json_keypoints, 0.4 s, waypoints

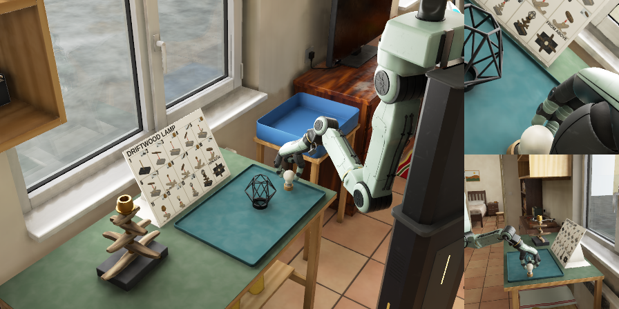R 539 -14 73, -1 0 -100, 87 50 -1, 38, tips 20 27 148, 30 84 150, 8 84 150, -13 48 77. Base. Camera -765 1050 1196, 72 -45 -53, -53 -85 0
{"arm": {"points": [540.2, -13.9, 192.9, 514.2, -28.6, 73.1, 564.2, 0.1, 72.6], "thumb": [19.6, 27.1, 148.4], "index": [30.4, 84.0, 149.8], "middle": [8.2, 83.6, 149.6], "ring": [-13.3, 48.3, 77.0]}, "base": [0.0, 0.0, 0.000]}

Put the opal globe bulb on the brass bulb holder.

{"arm": {"points": [550.4, 21.3, 251.5, 531.0, 10.2, 131.7, 568.0, 31.4, 131.3], "thumb": [20.8, 37.5, 146.5], "index": [29.8, 78.7, 149.0], "middle": [8.2, 77.7, 147.6], "ring": [-13.3, 48.3, 73.0]}}
